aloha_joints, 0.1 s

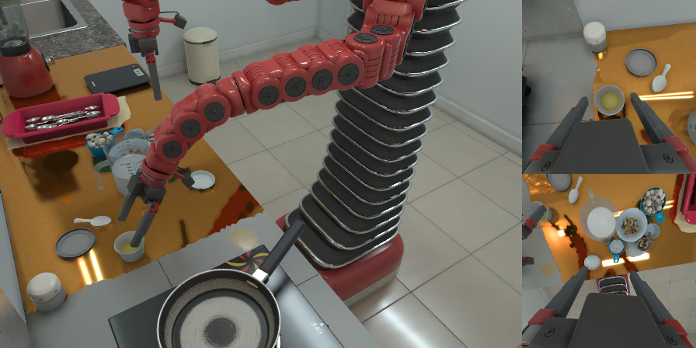R joints 36 37 -29 5 20 -40 46, 648 -66 276, 0 0 -100, -27 -96 -1, 80. L joints 35 30 -24 -3 -10 -15 18, 835 173 85, 55 0 -83, 0 -100 0, 80. Torso joints 690. Camera 907 871 799, -39 -65 -66, -85 52 0
[0.614, 0.524, -0.417, -0.054, -0.174, -0.262, 0.307, 1.00, 0.631, 0.645, -0.507, 0.083, 0.355, -0.689, 0.807, 1.00, 0.690]

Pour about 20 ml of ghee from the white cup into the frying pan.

[0.491, 0.492, -0.330, -0.037, -0.210, -0.256, 0.257, 1.00, 0.631, 0.645, -0.507, 0.083, 0.355, -0.690, 0.807, 1.00, 0.690]
